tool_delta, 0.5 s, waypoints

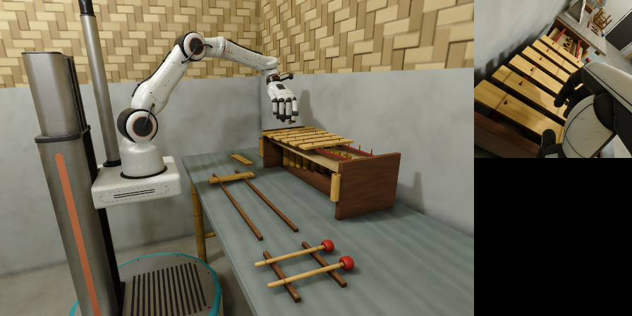R 218 217 1236, 2 100 1, 31 1 -95, 28, tips 23 32 155, 24 101 157, 9 62 105, -14 57 94, -30 56 84. Base. Camera 434, -1 29 96, 100 4 0

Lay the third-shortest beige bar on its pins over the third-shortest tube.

R318532509500498499501t500500500i499501500m500500500r500500500l500500500 B500500500
